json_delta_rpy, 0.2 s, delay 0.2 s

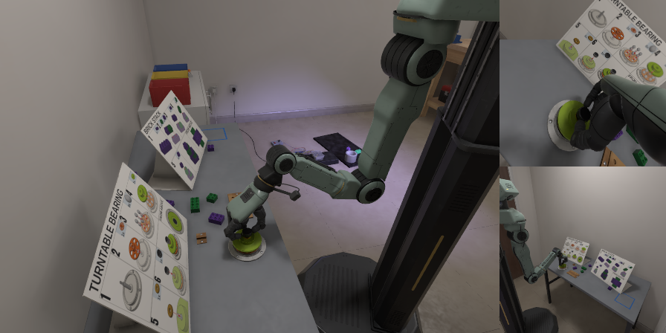R 448 269 50, 0 0 -100, 73 69 0, 20, tips 23 29 129, 23 84 130, 8 52 90, -13 48 80. Base. Camera 267 847 716, 23 -79 -56, -96 -28 0

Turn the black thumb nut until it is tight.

{"arm": {"position": {"x": -0.3, "y": -3.2, "z": 0.1}}}
